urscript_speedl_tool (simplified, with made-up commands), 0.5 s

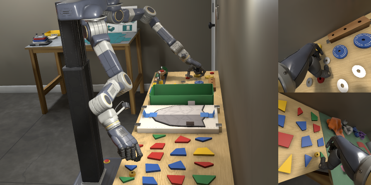R -92 702 1068, 0 100 0, 73 0 -69, 24, tips 16 20 106, 17 74 108, 6 44 74, -10 40 66, -22 39 60. L 310 758 2050, 1 100 -9, -100 0 -2, 27, tips 16 -18 106, 16 -76 107, 7 -44 74, -10 -40 66, -21 -40 59. Base. Camera 775, -3 38 93, 100 8 0

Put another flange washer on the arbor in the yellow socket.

right: speedl(in_tool([0.000, 0.000, 0.000, 0.00, 0.00, 0.00]), a=5)
right: rq_move(191)
right: set_thumb([0.000, 0.000, 0.000])
right: set_index([0.000, 0.000, 0.000])
right: set_middle([0.000, 0.000, 0.000])
right: set_ring([0.000, 0.000, 0.000])
right: set_little([0.000, 0.000, 0.000])
left: speedl(in_tool([-0.001, 0.000, 0.033, -0.01, 0.00, 0.00]), a=5)
left: rq_move(214)
left: set_thumb([0.002, -0.020, -0.004])
left: set_index([0.003, 0.023, -0.005])
left: set_middle([0.000, 0.000, -0.003])
left: set_ring([0.000, 0.000, -0.005])
left: set_little([0.000, 0.000, 0.000])
set_base([0.000, 0.000, 0.000])
